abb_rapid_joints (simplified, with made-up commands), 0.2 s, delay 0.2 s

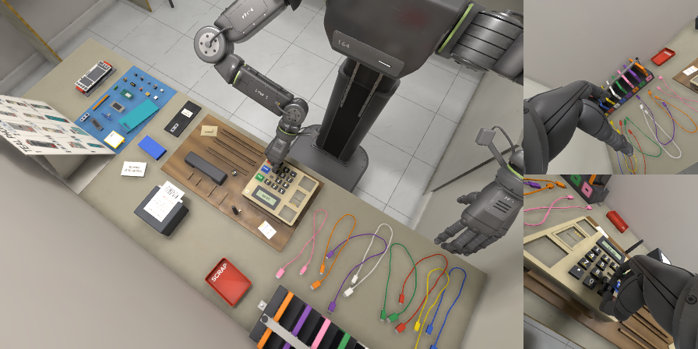R joints 61 36 -108 122 12 -81 102, 393 -75 884, 0 0 -100, 100 2 0, 5, tips 15 26 90, 16 50 92, 6 38 54, -8 35 49, -18 35 44. L joints 128 89 -107 131 79 -77 43, 423 332 1208, 0 0 -100, -100 0 0, 81, tips 13 10 103, 18 -89 104, 3 -90 105, -11 -90 102, -24 -88 86. Torso joints 830. Base. Camera 711 111 1738, -28 -23 -93, -58 81 -3
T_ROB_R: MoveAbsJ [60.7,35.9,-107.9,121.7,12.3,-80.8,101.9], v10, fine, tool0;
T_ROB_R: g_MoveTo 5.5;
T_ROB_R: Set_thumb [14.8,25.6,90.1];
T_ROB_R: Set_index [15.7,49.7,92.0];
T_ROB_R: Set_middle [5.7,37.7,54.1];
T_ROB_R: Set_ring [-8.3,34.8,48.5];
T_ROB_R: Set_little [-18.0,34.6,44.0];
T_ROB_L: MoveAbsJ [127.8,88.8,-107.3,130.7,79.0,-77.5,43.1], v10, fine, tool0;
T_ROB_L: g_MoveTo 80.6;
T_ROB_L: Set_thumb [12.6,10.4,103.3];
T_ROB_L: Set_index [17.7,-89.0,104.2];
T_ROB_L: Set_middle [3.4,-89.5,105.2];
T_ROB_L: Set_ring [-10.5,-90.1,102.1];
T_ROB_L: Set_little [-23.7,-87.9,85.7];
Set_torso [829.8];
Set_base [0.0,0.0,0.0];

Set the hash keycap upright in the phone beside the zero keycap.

T_ROB_R: MoveAbsJ [59.3,35.4,-108.2,119.6,11.0,-79.8,102.5], v50, fine, tool0;
T_ROB_R: g_MoveTo 0.0;
T_ROB_R: Set_thumb [15.0,29.9,88.2];
T_ROB_R: Set_index [16.4,44.8,89.7];
T_ROB_R: Set_middle [5.7,37.2,54.8];
T_ROB_R: Set_ring [-8.4,35.0,48.5];
T_ROB_R: Set_little [-17.7,34.7,43.9];
Set_base [-0.1,-0.1,0.0];
